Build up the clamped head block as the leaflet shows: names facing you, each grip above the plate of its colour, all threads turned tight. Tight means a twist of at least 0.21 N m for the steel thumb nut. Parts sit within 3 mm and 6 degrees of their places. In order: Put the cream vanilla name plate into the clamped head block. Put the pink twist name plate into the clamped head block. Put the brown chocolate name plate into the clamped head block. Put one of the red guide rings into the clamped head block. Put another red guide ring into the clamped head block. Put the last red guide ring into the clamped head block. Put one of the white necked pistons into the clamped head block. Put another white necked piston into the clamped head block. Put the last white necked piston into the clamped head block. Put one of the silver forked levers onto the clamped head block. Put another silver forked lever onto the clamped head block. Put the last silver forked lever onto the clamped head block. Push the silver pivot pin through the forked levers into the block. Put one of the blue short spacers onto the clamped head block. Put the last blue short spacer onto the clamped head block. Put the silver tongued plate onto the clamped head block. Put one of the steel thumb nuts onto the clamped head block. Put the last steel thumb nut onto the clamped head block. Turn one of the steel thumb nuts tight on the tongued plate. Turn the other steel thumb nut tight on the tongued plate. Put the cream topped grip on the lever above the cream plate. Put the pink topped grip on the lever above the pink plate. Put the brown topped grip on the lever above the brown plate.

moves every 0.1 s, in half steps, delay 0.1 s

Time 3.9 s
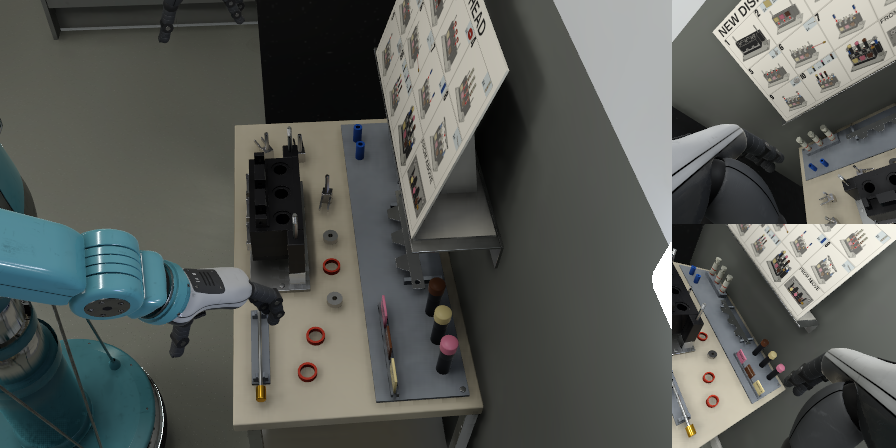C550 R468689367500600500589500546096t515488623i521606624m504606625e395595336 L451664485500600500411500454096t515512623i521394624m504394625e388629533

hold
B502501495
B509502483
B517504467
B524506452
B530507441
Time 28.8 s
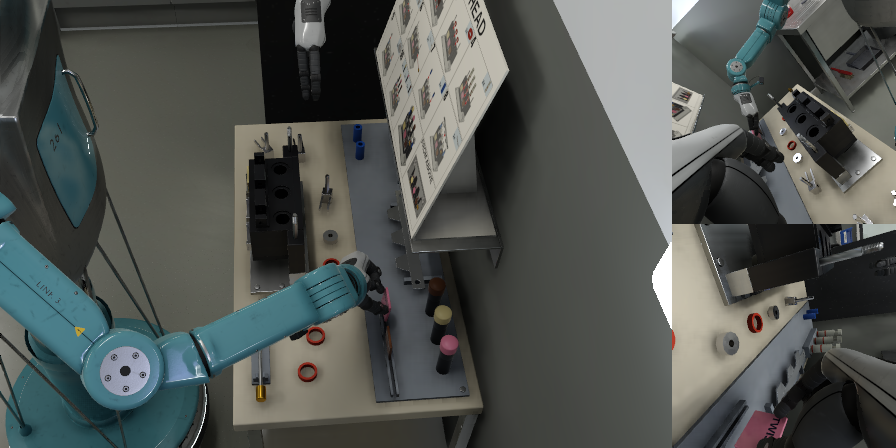C550 R520749420557582504492500600014t515525625i515564626m507544566e436699360 L489713519500600500491500600096t515512623i521394624m504394625e424676565

hold
R479486505
R454470509500500498500
R429456513501500496500
R414446519501500496500
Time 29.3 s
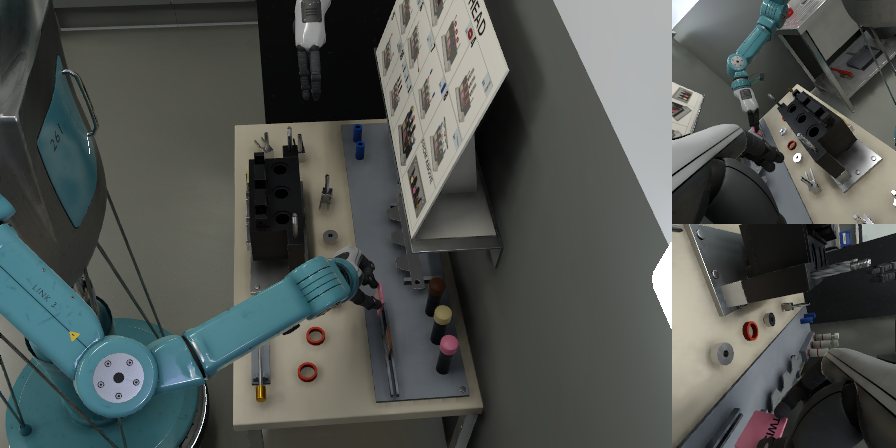C550 R516746421558582504492501600014t515525625i515564626m507544566e434699356 L489714519500600500491500600096t515512623i521394624m504394625e424676565

R408442520501500496500t501509498i501493498
R408440520501500496500t501510498i501491498m500501499
R408440520501500496500t501511497m500501498
R407440522501500496500t501512497i502489497
R405440522t501513497i502488496m500500498
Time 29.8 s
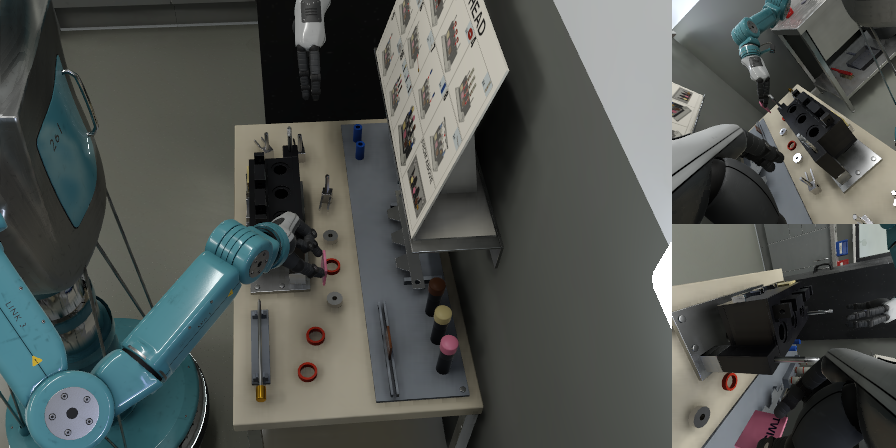C550 R494732425561579504492501600014t515525625i515564626m507544566e424697344 L489713519500600500491500600096t515512623i521394624m504394625e424676565

R409442524501500496500m500500498
R418450542501500496500
R431460564501500496500
R456480588501500496500t501511497i501489497
R474504601501500496500t500507498i500493498
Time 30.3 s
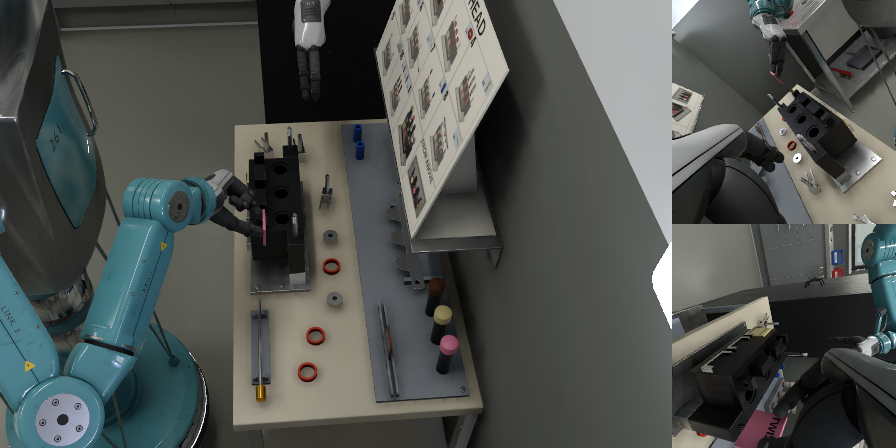C550 R469716436564576504493500600014t515525625i516564626m507545563e422701346 L489713519500600500491500600096t515512623i521394624m504394625e424676565

R474530601501500496500t500506499i500494499m500500502
R468550590499500496500t500507499
R464566577499498496500t500508498i501492498
R467570566501498496500t501509498i502491497
R482556540t501510498i502490497m500500499
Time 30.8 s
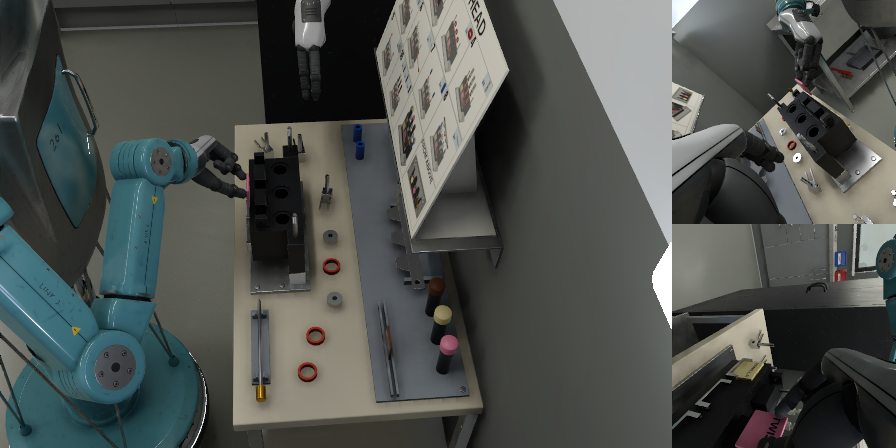C550 R461725460567574504493501600014t515525625i515565626m507545564e424715370 L489713519500600500491500600096t515512623i521394624m504394625e424676564

R496538514t501511498i502489497
R502520500t501510498i501490497
Rt500507498i500493498
Rt500506499i500494499m500500501
Rm500500502
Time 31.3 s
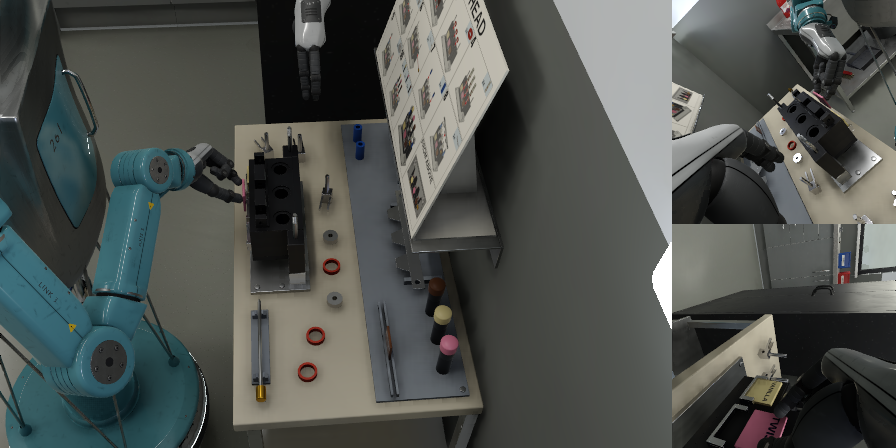C550 R459734466568573505492501600014t515525625i515564626m507545564e419718372 L489713519500600500491500600096t515512623i521394624m504394625e424676565

R502500500500500498500
R506506499501502494500m500500502
R508512499502502490500
R506514501
R504514501
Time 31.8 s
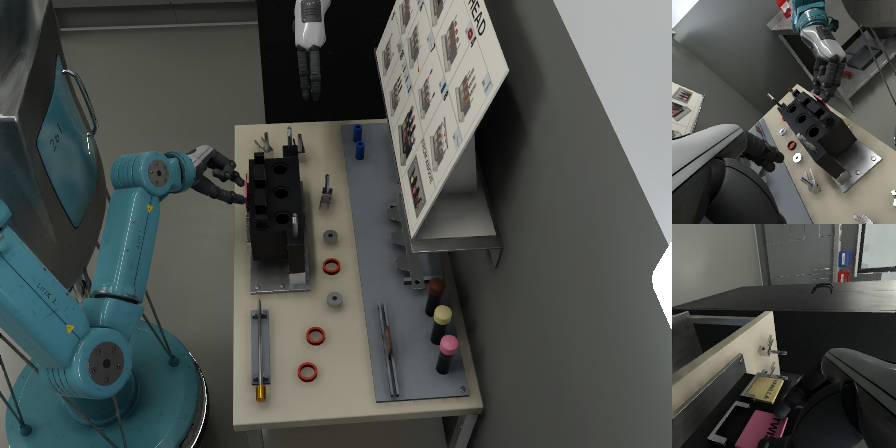C550 R460735465571570504493500600014t515525625i515564626m507544566e418719372 L489714519500600500491500600096t515512623i521394624m504394625e424676565

R502514500
R500512500
hold
hold
hold
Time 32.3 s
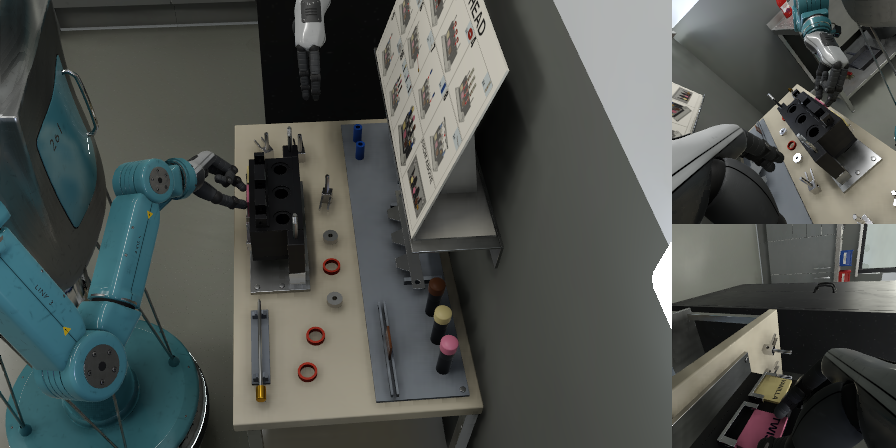C550 R460738466571570505493500600014t515525625i515564626m507544566e417719371 L489713519500600500491500600096t515512623i521394624m504394625e424676565

R502506500
R502514500500500502500
R502516498499500504500
R502512498499500506500
R502508500
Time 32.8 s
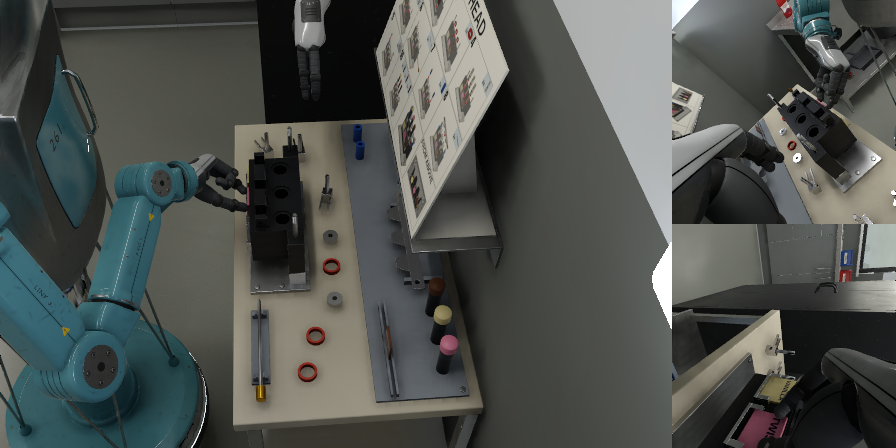C550 R460740466570571504493501600014t515525625i515564626m507544566e416719371 L489713519500600500491500600096t515512623i521394624m504394625e424676565

hold
Rt501507499i501493498
Rt501508498i501492498
Rt501509498
Rt501505499i501497499m500500502
Rt500497499i500506499
Rt500492500i500513500m500498505
Rt500491500i499514500m499498505
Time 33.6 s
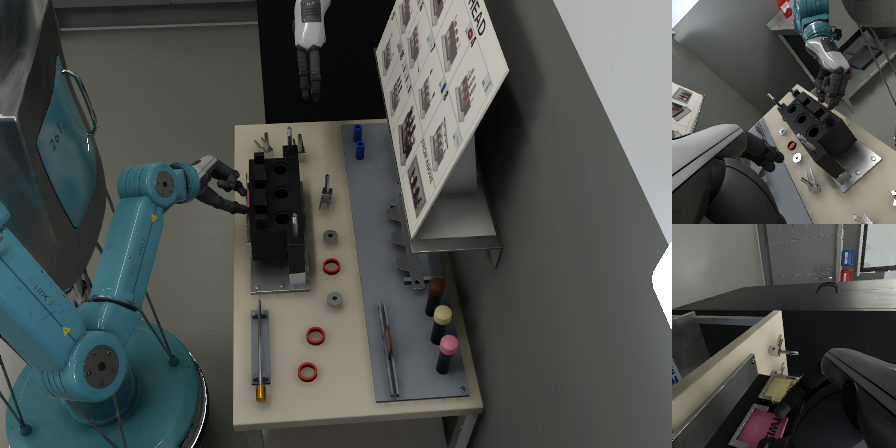C550 R461741466569572504493501600016t515524624i515566625m507544568e416719371 L489713519500600500491500600096t515512623i521394624m504394625e424676565

Ri500509500
Rm499501504
hold
R498496500
R494476497
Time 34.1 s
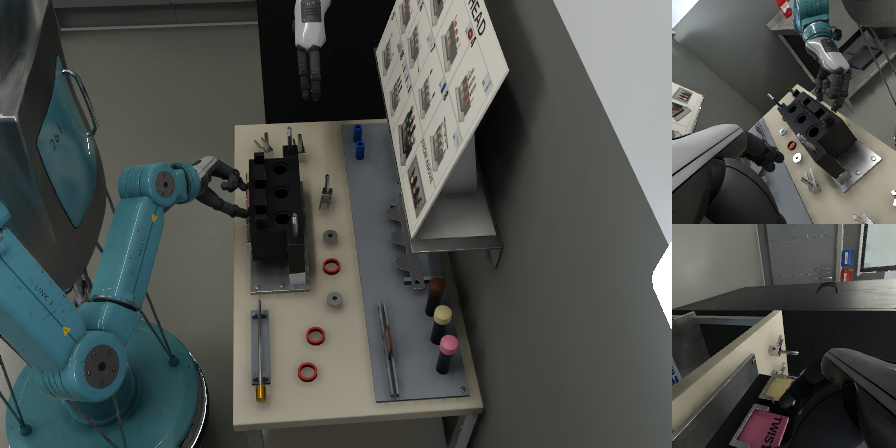C550 R461741466569572504493501600029t515516625i515578625m506543574e417719371 L489713519500600500491500600096t515512623i521394624m504394625e424676565

R490458488
R487472455500500502500
R485500417499500504500
R488518395499500506500
R497522392501500504500
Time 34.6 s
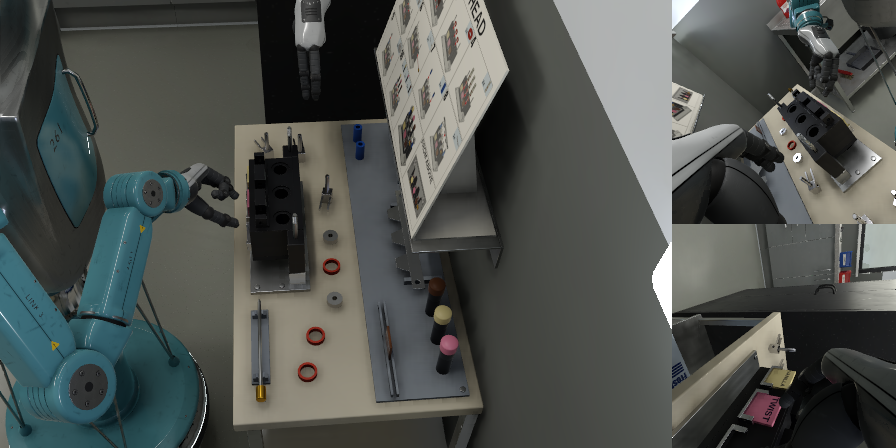C550 R458737453568573504493501600030t515516625i515578625m506544575e415716362 L489714519500600500491500600096t515512623i521394624m504394625e424676565

R514524397501500504500
R533524404499500506500
R562520417499500506500
R584516432499500506500
R596514444499500506500
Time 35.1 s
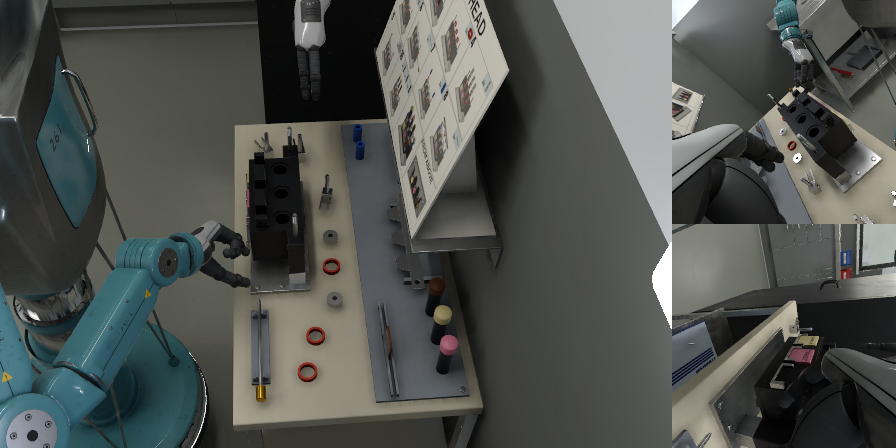C550 R467743428564577504493500600030t515516625i515578625m506544575e411699337 L489713519500600500491500600096t515512623i521394624m504394625e424676565

R599514451499500506500
R601512453
R601512453499500504500
R601512453499500506500
R600512455499500506500
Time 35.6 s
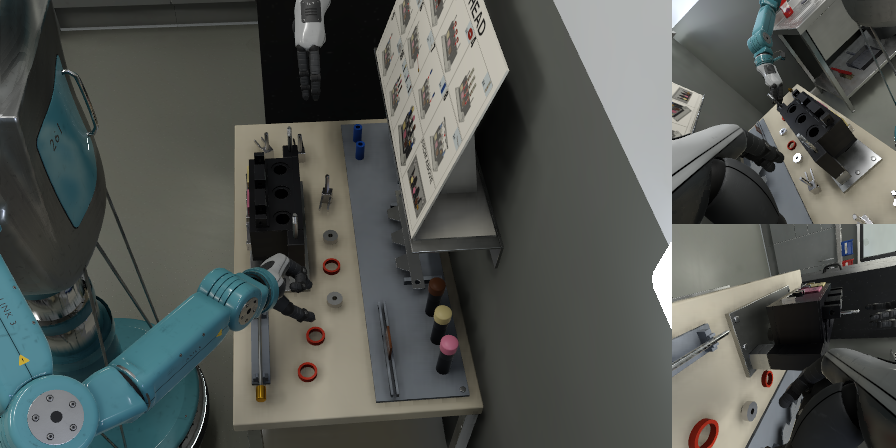C550 R493746415561579504493501600030t515516625i515578625m506544575e423688336 L489713519500600500491500600096t515512623i521394624m504394625e424676565

R600510455499500504500
R596512456499500504500
R578524470
R557536485500500502500
R537536496 L500500500
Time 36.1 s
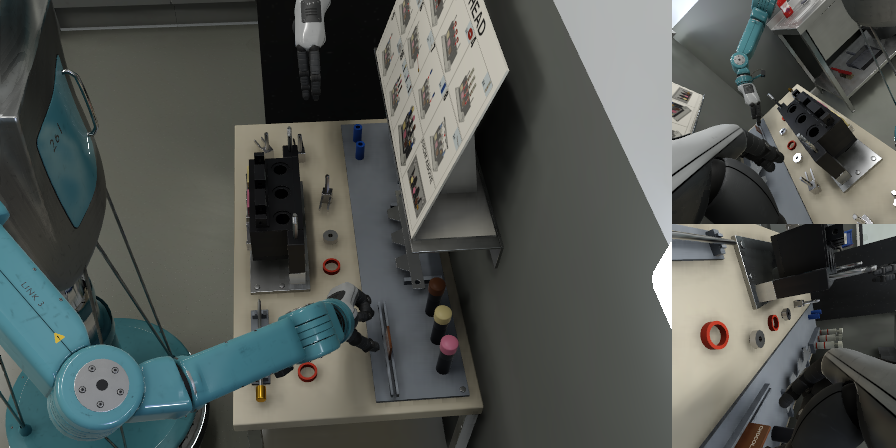C550 R517751405558582504492500600030t515516625i515578625m506544575e434688345 L489713519500600500491500600096t515512623i521394624m504394625e424676565

R522530499500500500500
R510518500
hold
hold
hold
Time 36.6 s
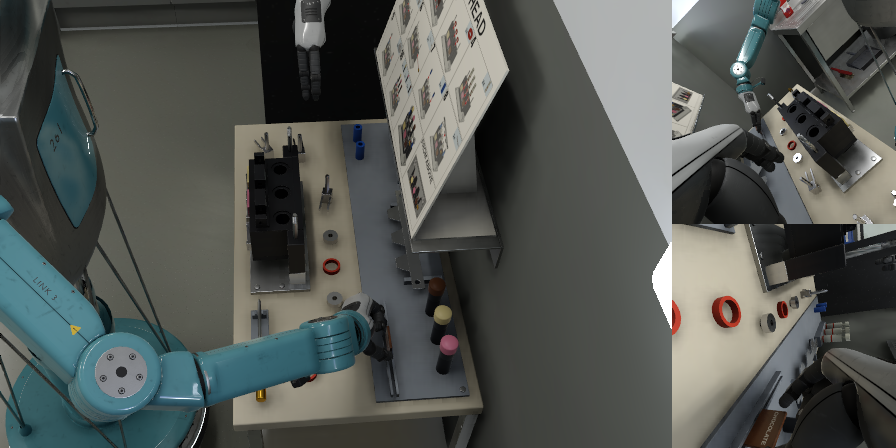C550 R521756405557582504492500600030t515516625i515578625m506544575e437692352 L489713519500600500491500600096t515512623i521394624m504394625e424676564

Rt500506500i500495500
hold
Rt500506500i500495500
Rt500505500i500495500
Rt500504500i499495500
Rt500504500i499495500
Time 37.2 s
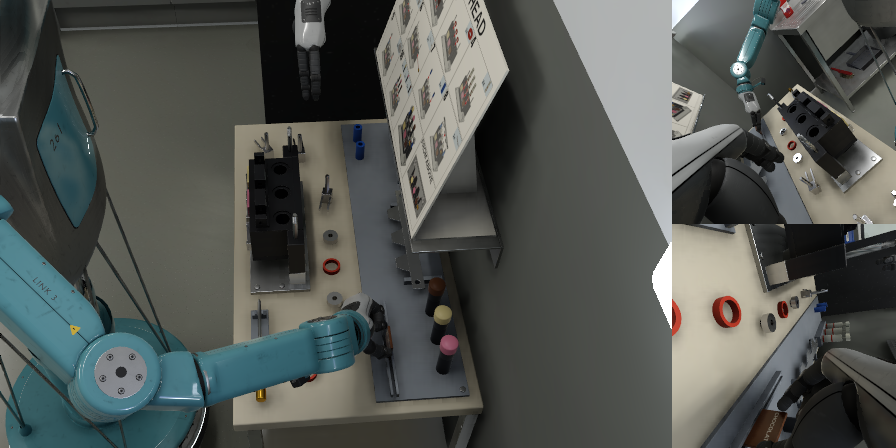C550 R521756405557582504492500600020t515522625i516572625m506544575e437692352 L489713519500600500491500600096t515512623i521394624m504394625e424676564

Rt500505500i500495500
Rt500505500i500494500
Rt500505500i500494500
Rt500501500i500498500
Rt501505498i501495498m500500499
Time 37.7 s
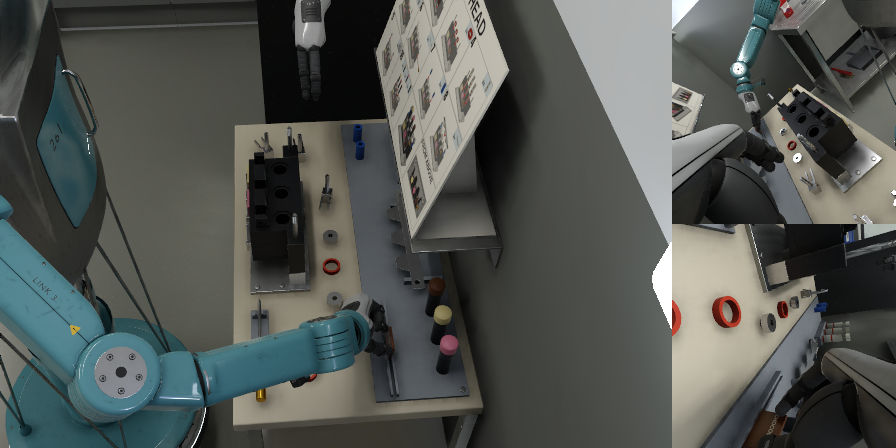C550 R521756405557582504492500600013t515527625i515567626m506543574e437692352 L489713519500600500491500600096t515512623i521394624m504394625e424676564

Rt501509497i502491497m501500497
Rt501511497i502489497
Ri501489497m500500497
R500498502m500500497
R500492500m500500497
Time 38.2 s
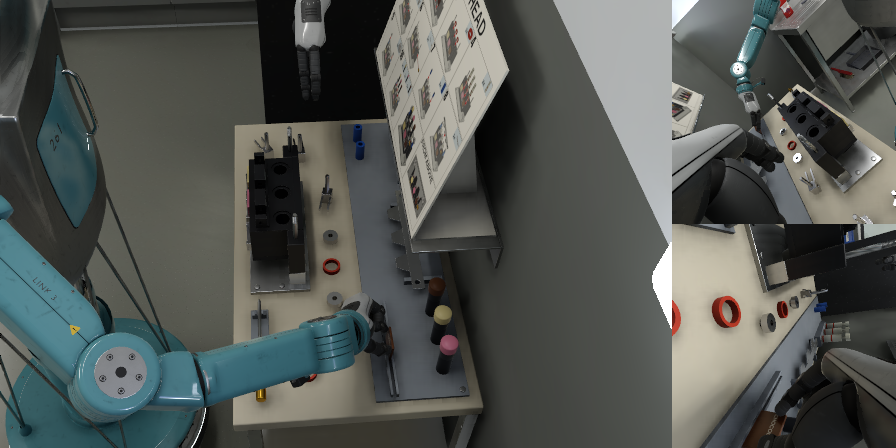C550 R521756405557582504492500600013t515527624i516567626m507544572e437692352 L489713519500600500491500600096t515512623i521394624m504394625e424676564

R500482500m500500497
R500476500
R500474500m500500497
R500474500
R500480500
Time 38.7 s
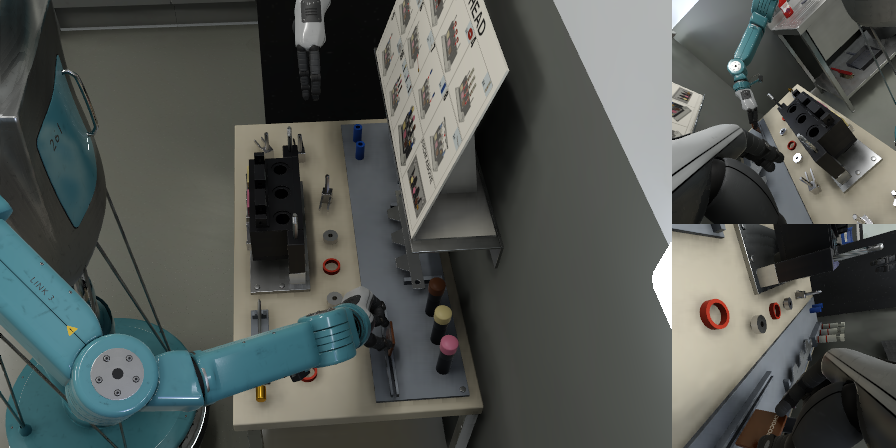C550 R521751405557582504492500600013t515527625i515567625m506544568e437690350 L489713519500600500491500600096t515512623i521394624m504394625e424676564

Rm500500497
R500498500
hold
Rm500501499
hold
Li501500500
Li502500500m501500500
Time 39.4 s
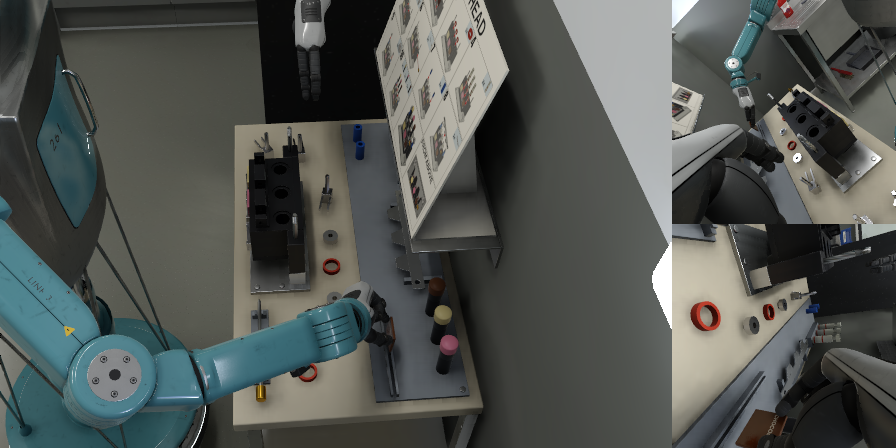C550 R521749405557582504492500600013t515527625i515567625m507545563e437688349 L489713519500600500491500600096t515512623i522395624m504394625e424676564

Lm502500500
Li502500500
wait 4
R479494507 Lt500495501i500508501m500506500
R455490515500500498500 Lt500490501i500514501m500511500
R430486521501500496500 Lt500488501i500514501m500512500
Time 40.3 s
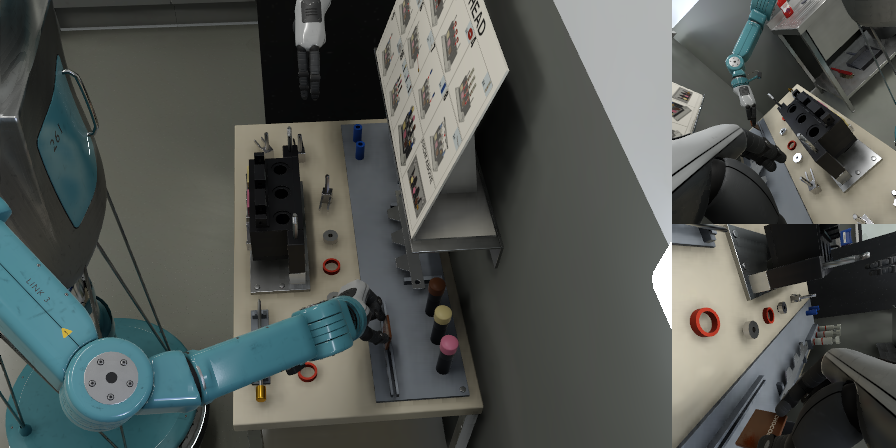C550 R520748405557582504492500600013t515527625i515567625m507545563e436688348 L489714519500600500491500600096t515511623i524396625m506395625e424676564

R411482526501498496500 Lt500487500i500511500m500512500
R402480529501498496500 Lt500488500i500511500m500512500
R402480529 Lt500488500i500511500m500512500
R402480531500500498500 Lt500487500i500511500m500512500
R404480531501498496500 Lt500488500i500511500m500512500
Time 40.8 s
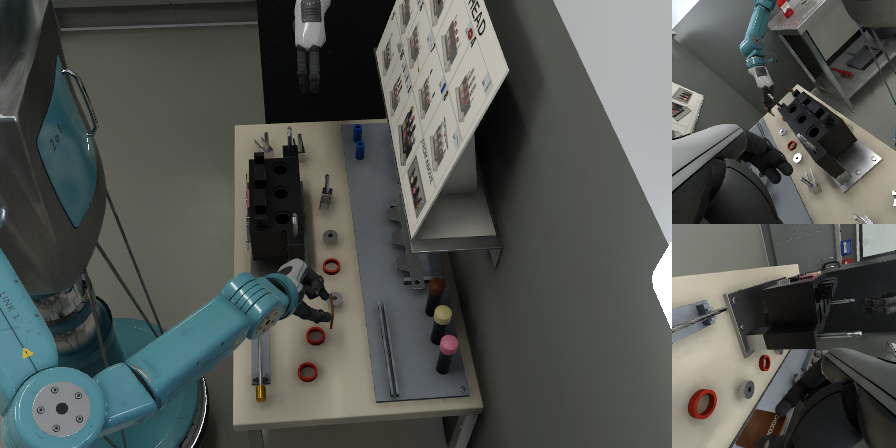C550 R497744412560580504492501600013t515527625i515567625m507545563e426684336 L489713519500600500491500600062t515492624i524417626m506414625e424676564

R404480529501498496500 Lt500490500i500505500m500507500
R406480530501500496500 Lt500498500i500504500m501505500
R406480530501500496500 Lt500498500m501503500
R408480534 Li500503500m500501500
R418478548501498496500 Lt500492499i500505499m500504499
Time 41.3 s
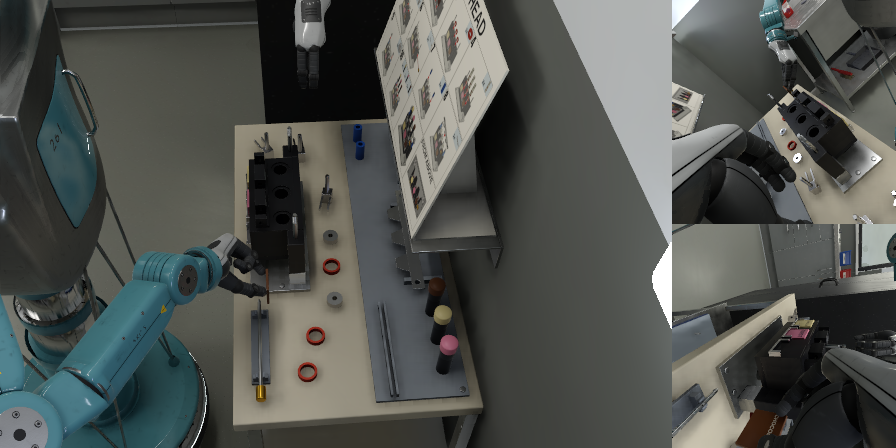C550 R469738421564577505491501600013t515527625i515567625m507545563e414687330 L489713519500600500491500600039t515481624i524427626m507426625e424676564

R435476565501498494500 Lt500499500i500501500m500501500
R465478582 Lt500499500i500499500
R491478594501500496500 Lt500502500
R507482596
R511490585501500496500 Li500499500
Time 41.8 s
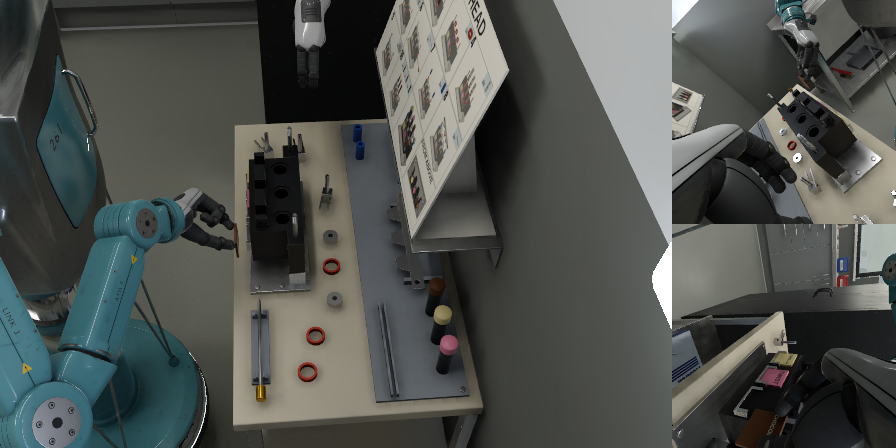C550 R458732438566575506491500600013t515527625i515567625m507545563e416701342 L489713519500600500491500600035t515478624i524429626m507428625e424676564

R510506552
R507518519
R502516502500498500500
R500506498
hold
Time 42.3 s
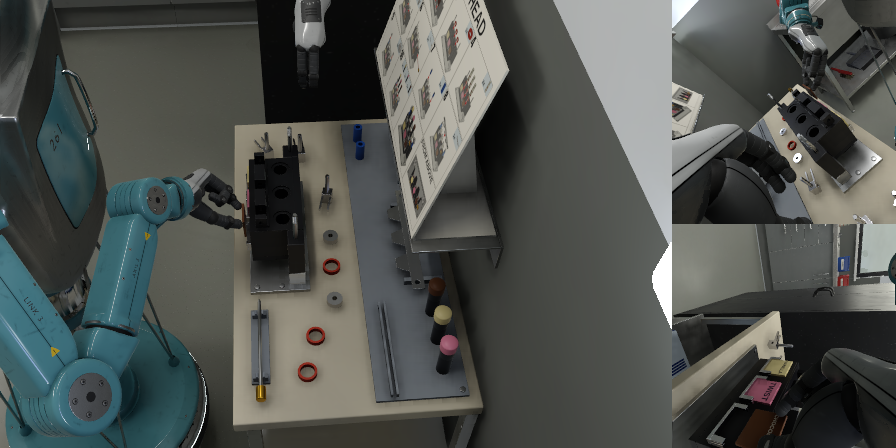C550 R460733450567574506490501600013t515527625i515567625m507545563e420709354 L489713519500600500491500600036t515479624i524428626m507428625e424676564

hold
R506506503500502498500
R510514504501504496500
R508516503
R504514501
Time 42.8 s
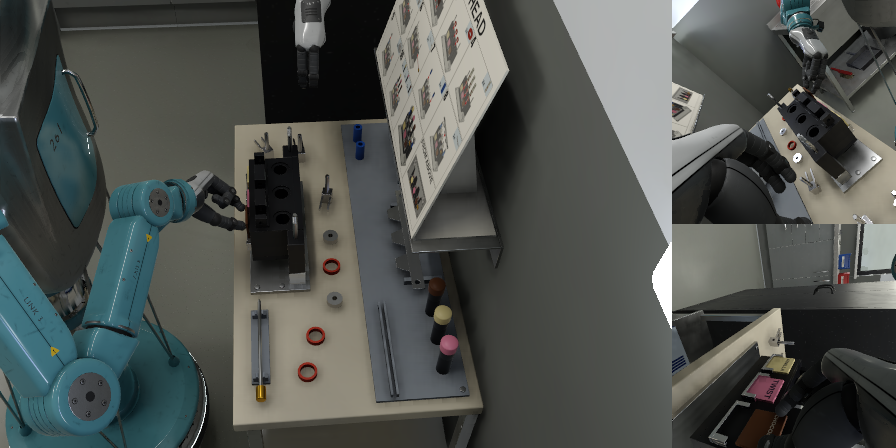C550 R461735451569572505492501600013t515527625i515567625m507545563e420710355 L489713519500600500491500600036t515479624i524428626m507428625e424676564

R502512500
R500510500
R500506500
hold
hold
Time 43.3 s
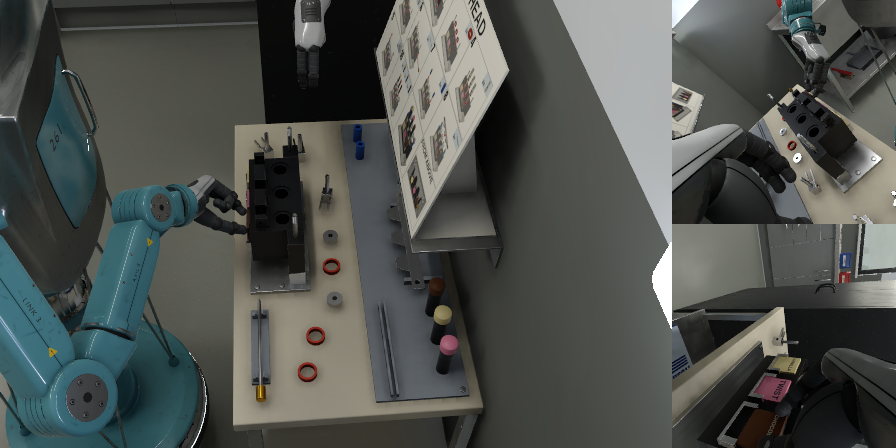C550 R462738451569572505492501600014t515527625i515566625m507545563e418711355 L489713519500600500491500600036t515479624i524428626m507428625e424676564

hold
R500506500
R502514500499500504500
R502516500
R502512500499500504500
hold
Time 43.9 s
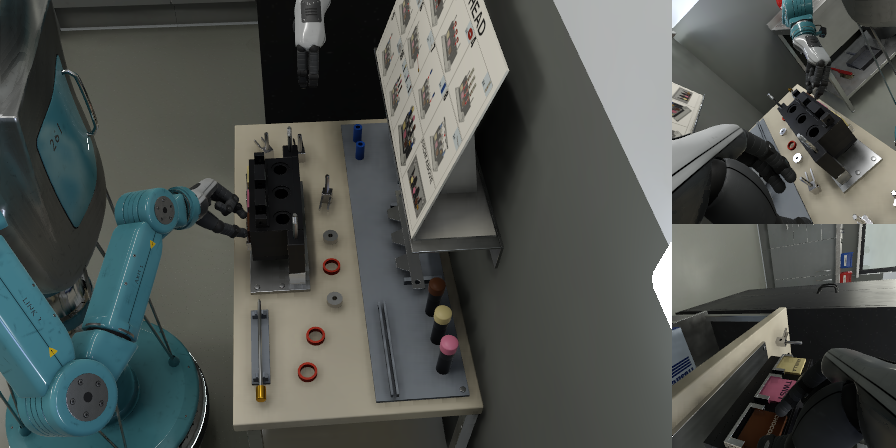C550 R462740451567574505492501600014t515527625i515566625m507545563e418711355 L489713519500600500491500600036t515479624i524428626m507428625e424676564

hold
R500502500
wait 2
Rt500506498i501494498m500500502
Rt500497500i500504500m500500504
Rt500490500i500510500m500498508
Rt500489500i500511500m500499509
Ri500508500
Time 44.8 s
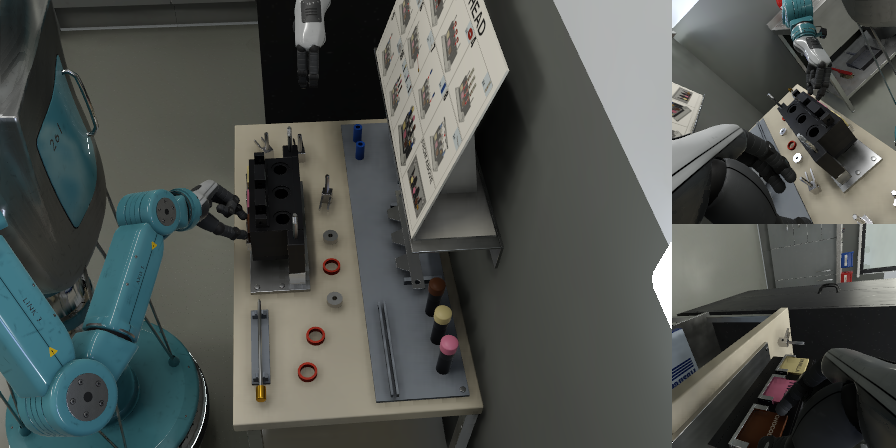C550 R462741451567574505492501600017t515525624i515570625m507544567e418711355 L489713519500600500491500600036t515479624i524428626m507428625e424676564

Rt500496500
Rt500499500
R500496498
R494476497
R489460492500504502500e513486494
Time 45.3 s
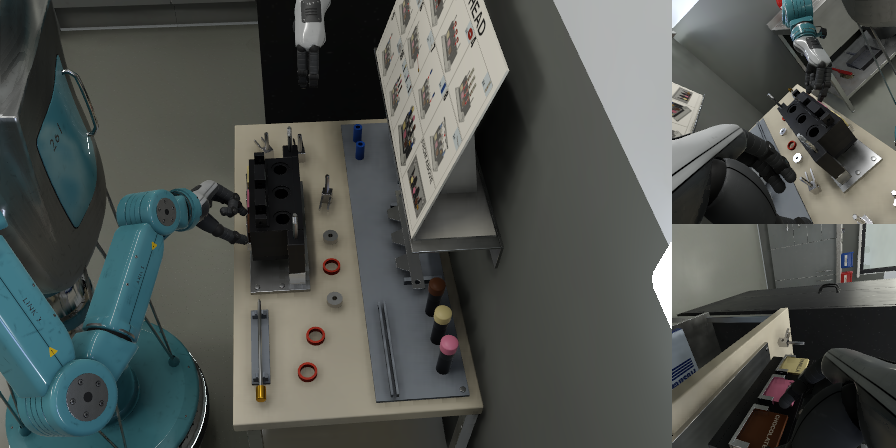C550 R462741451567574505492501600029t515516624i515577625m507544574e418711355 L489713519500600500491500600036t515479624i524428626m507428625e424676564

R488474460502516512500e496482473
R489500425502528523500
R490520407504534529500
R497526404506536529500
R513530405507538530500
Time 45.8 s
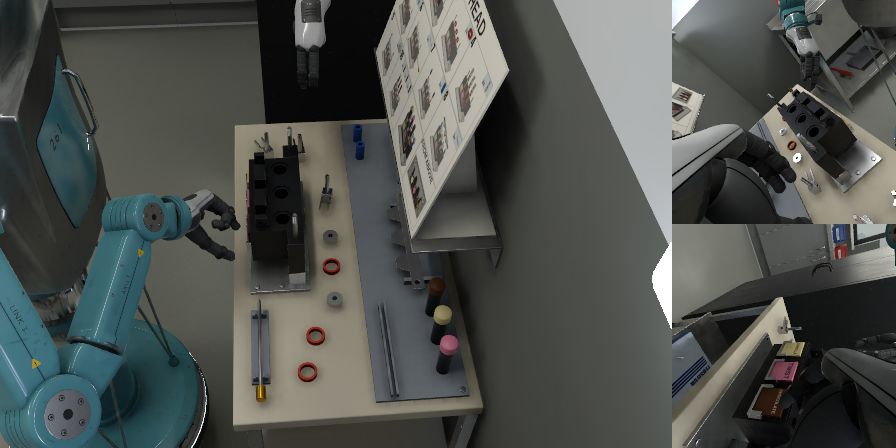C550 R459738437555583495509499600029t515516624i515577625m507544574e415706346 L489713519500600500491500600036t515479624i524428626m507428625e424676564

R526530413507538530500
R521518445505524519500
hold
hold
hold
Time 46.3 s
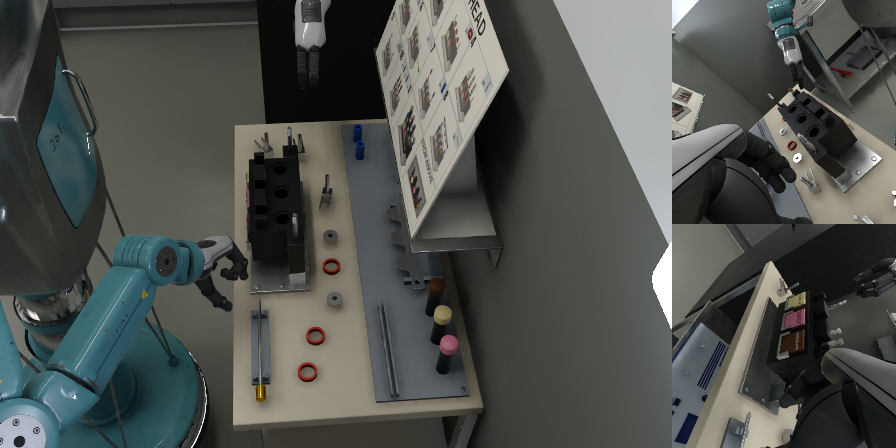C550 R461743419536593489534498594029t515516624i515577625m507544574e409697335 L489713519500600500491500600036t515479624i524428626m507428625e424676564

hold
R500502500t500497501i501504501m499500505
Rt500489501i503514501m499502521
R500500500t500479500i505519501m498522542
Rt500476498i506523498m500555545
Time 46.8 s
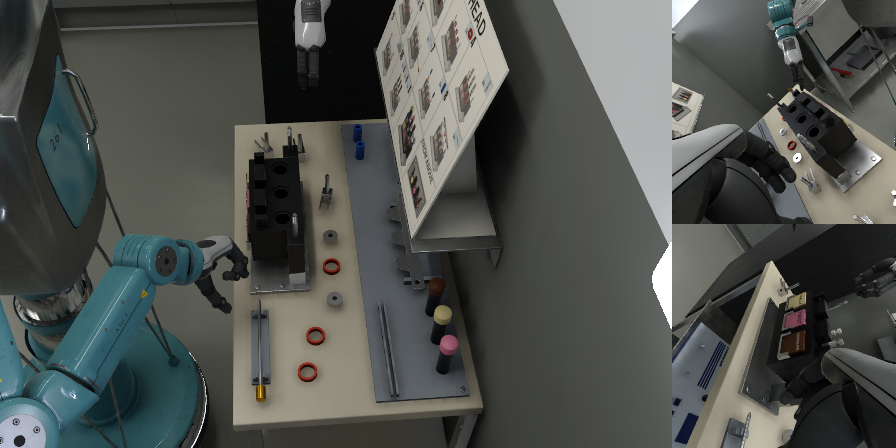C550 R461743419536592489533498594040t515510625i517586626m506543587e409698335 L489713519500600500491500600036t515479624i524428626m507428625e424676564

Rt500481497i506515498m501554530
Rt500490498i504509498m502538511
Rm501519500
hold
Rm500506499
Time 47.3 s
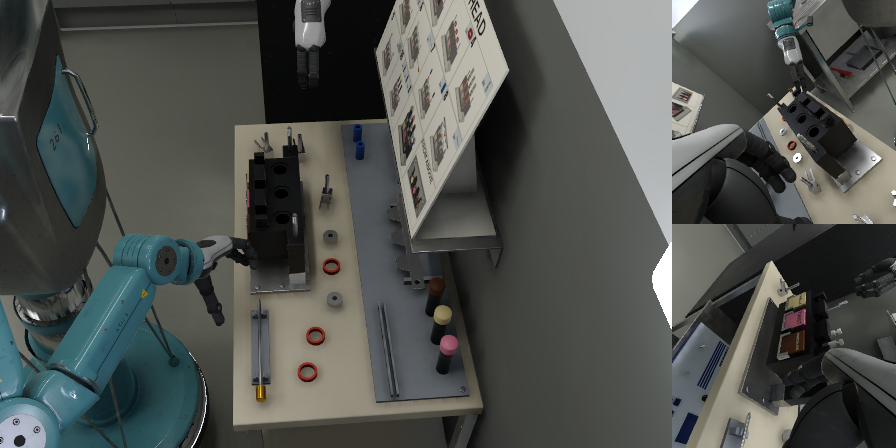C550 R461743419536592489533498594096t515488623i524606624m506602626e409698335 L489713519500600500491500600036t515479624i524428626m507428625e424676564

R502502498t500503501i500497501m500497500
R511504492501506504500t500508501i500492501m500490500
R521508483503510509500t500511501i500489501m500488500
R535512473504516511500t500512501i500488500m500488500
R544514466506520513500t500512500i500489500m500488500
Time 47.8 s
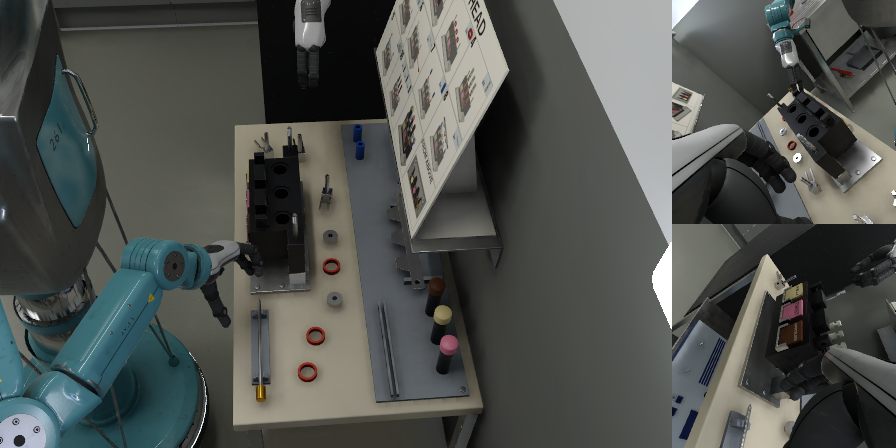C550 R464745417532594488538499592084t515497624i523596626m506595625e410697335 L489713519500600500491500600036t515479624i524428626m507428625e424676564

R546516463508520515500t500512500i500489500m500488500
R549516461508520515500t500511500i500488500m500488500
R549516461508522515500t500511500i500489500m500489500
R546516463508522513500t500509500i500496500m500495500
R546516463510522514500t500503500i500495500m500496500
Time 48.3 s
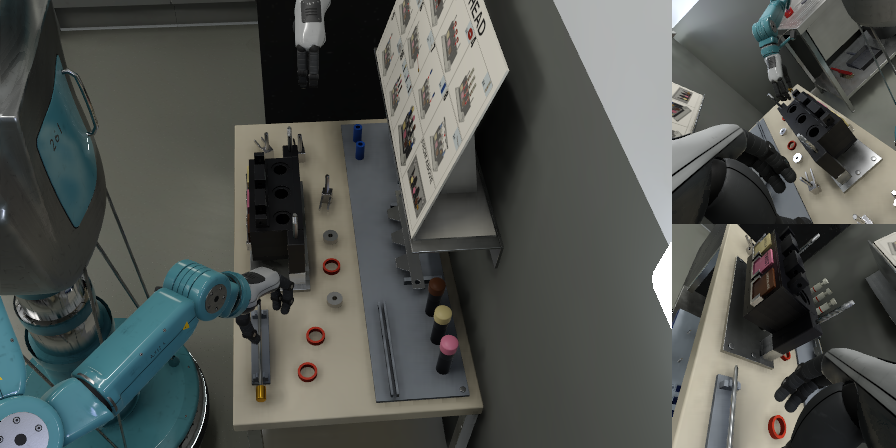C550 R476749407516598490556499583050t515513625i523579626m506578625e412694334 L489713519500600500491500600036t515479624i524428626m507428625e424676564

R547518461510520514500t500503500
R549516461510520514500t501500500i500498500
R546516463510520512500t501506499i500497499m500497499
R537514469509518509500t500501500i500499500m500499500
R528510476505514507500t500501500m500501500
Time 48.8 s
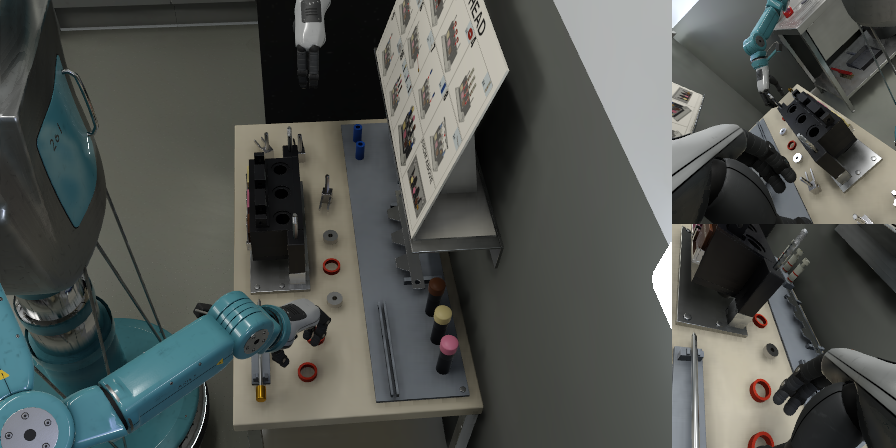C550 R487753398504600497569500572043t515517624i523575625m506575625e416694336 L489713519500600500491500600036t515479624i524428626m507428625e424676564

R516504486
hold
R500500500500500500500
hold
R500504500
R500516500
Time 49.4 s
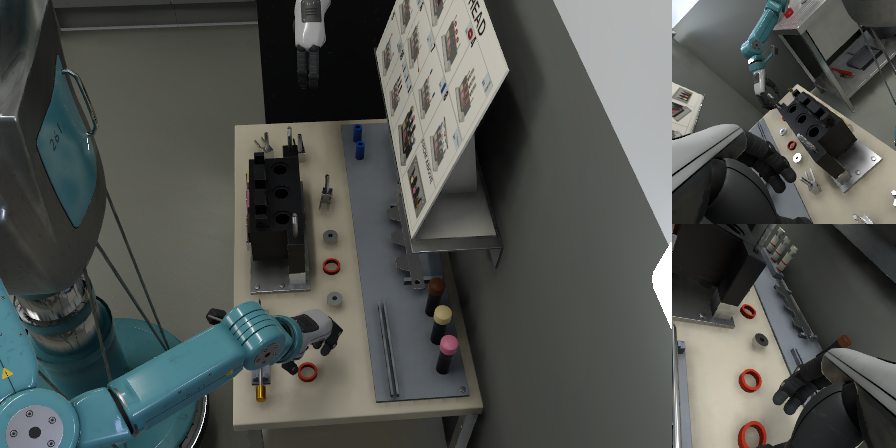C550 R491755395500600499573501568042t515518624i523575626m506576625e417694337 L489713519500600500491500600036t515479624i524428626m507428625e424676564

R498528502502500500500
R498532500
R498530498
R500528500
R500526502
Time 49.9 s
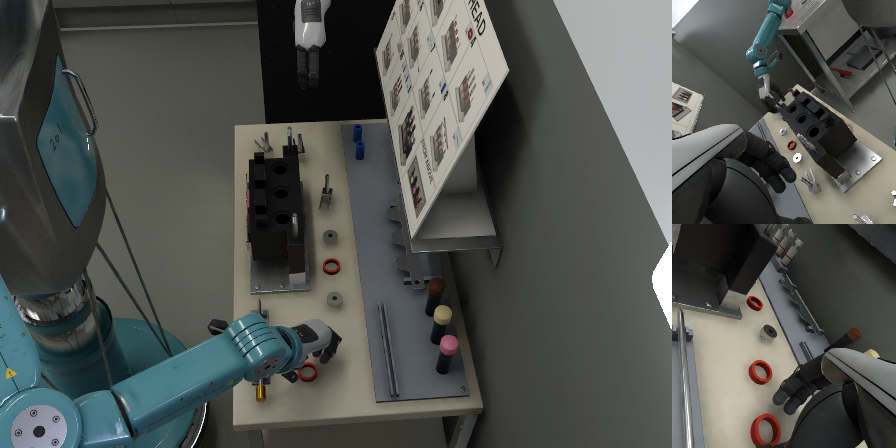C550 R491762395500600500574500568042t515518624i523575626m506576625e416697338 L489713519500600500491500600036t515479624i524428626m507428625e424676564

R500516500
hold
Ri500501500
hold
Rt499503500i500497500m500497500
Rt500505500i500495500m500495500
R502502498
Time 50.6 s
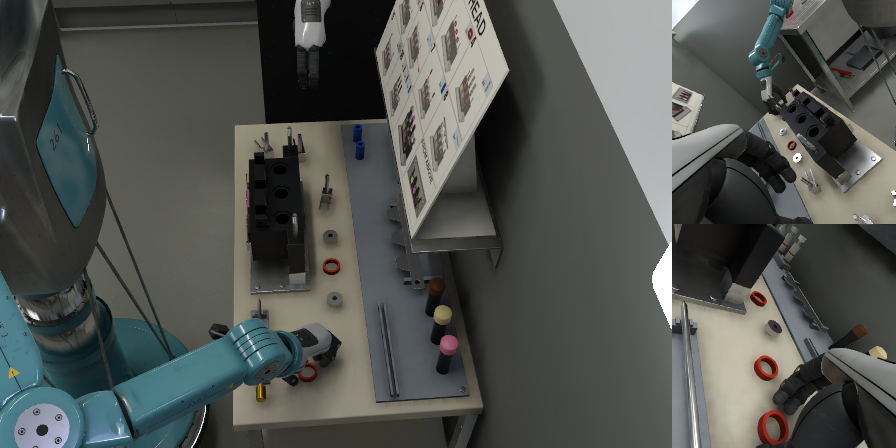C550 R491764395500600500573500568040t515519624i524574626m506574625e416698339 L489713519500600500491500600036t515479624i524428626m507428625e424676564

Rt500505500i500495500m500495500
Rt500505500i500495500m500495500
Ri500495500m500495500
Rt500505500i500494500m500495500
Rt500506500i500494500m500495500
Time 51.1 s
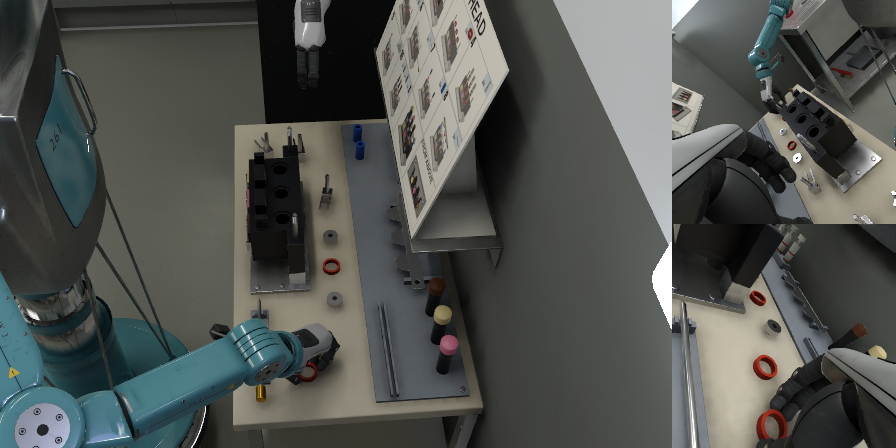C550 R491764395500600500573500568028t516524625i524566626m506567625e417698339 L489713519500600500491500600036t515479624i524428626m507428625e424676564

Rt499501500i500499500m500495500
Rt500505498i500498499m500499499
Rt500510497i499497498m500498498
Rt501514497i499495498m500497498
Rt501512498
R500494500
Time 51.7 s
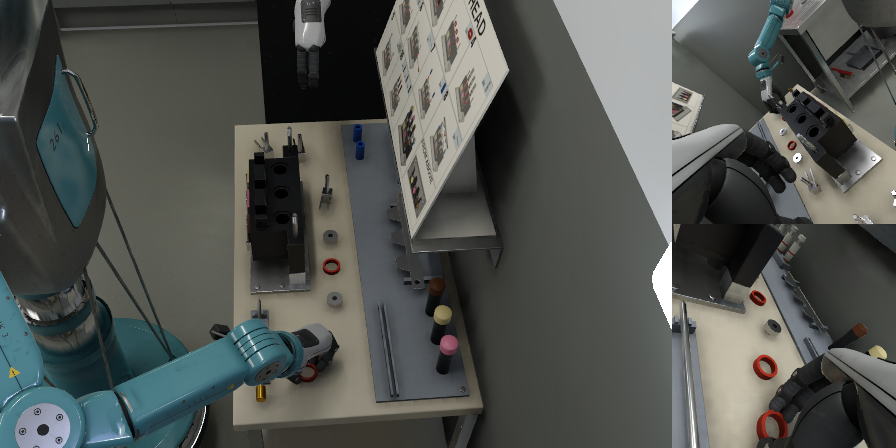C550 R491764395500600500573500568025t515525624i524564625m506565625e417698339 L489713519500600500491500600036t515479624i524428626m507428625e424676564

R500486500
R500476500
R500470500
R500468500
R500470500
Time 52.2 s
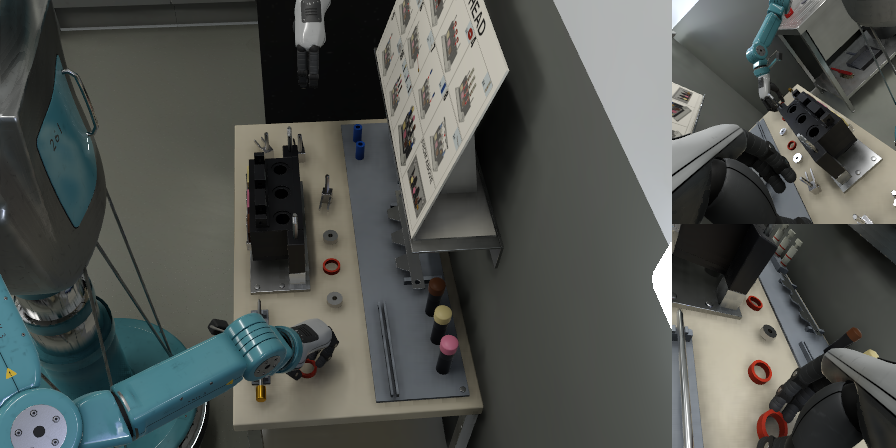C550 R491761395500600500574500568024t515526624i524565625m506565625e416696338 L489713519500600500491500600036t515479624i524428626m507428625e424676564

R500482500
R500494500
hold
hold
R507486521500492500500
R515472545500484500500
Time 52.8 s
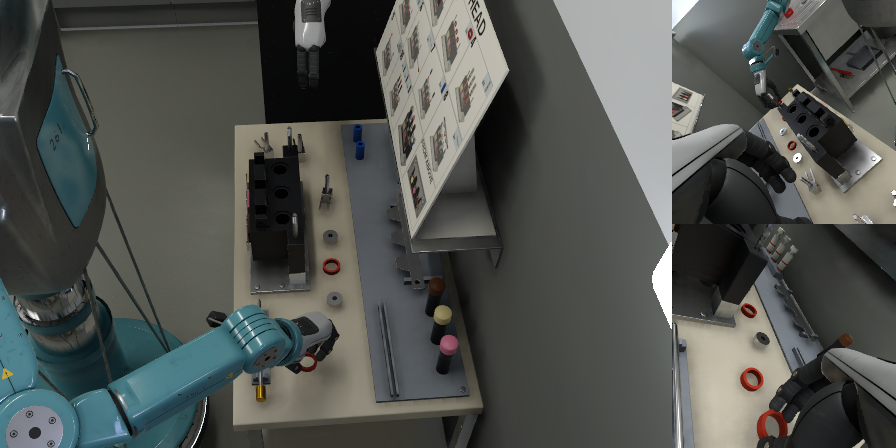C550 R491756395500600500574500568024t515526624i524565625m506565625e417695337 L489713519500600500491500600036t515479624i524428626m507428625e424676564

R524456569498476500500
R527446585498468498500
R530442592498466498500
R530442594498466498500
R530442594498464498500
